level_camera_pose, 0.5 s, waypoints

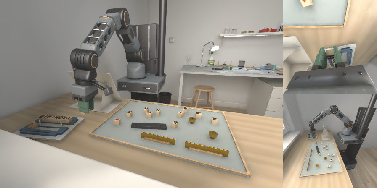R -221 223 484, -13 99 3, -19 1 -98, 23. Base. Camera 312, 0 33 94, 100 1 0
R445556371487599503481501402023 B500500500

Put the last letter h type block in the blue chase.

R412556366486599503481500402000
